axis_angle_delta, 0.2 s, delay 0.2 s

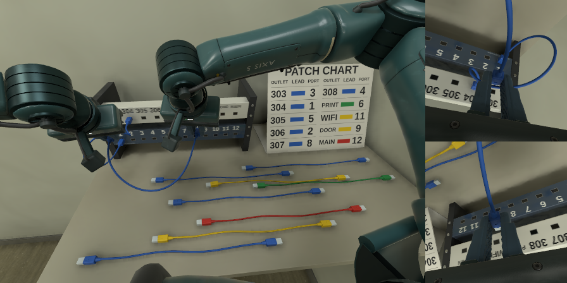R 470 -97 187, 48 -19 -85, 38 92 1, 13. L 511 111 188, 64 -3 -77, 4 100 0, 13. Base. Head -17 39. Camera 111 -26 445, 74 -23 -63, -30 -95 0

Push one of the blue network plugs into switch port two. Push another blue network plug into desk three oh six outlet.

right position: 3.8 3.3 1.1; rotation: -0.04 0.03 1.00 9.9; gripper: 0.7
left position: 3.7 0.4 -2.7; rotation: 0.00 0.01 -1.00 10.2; gripper: 0.6
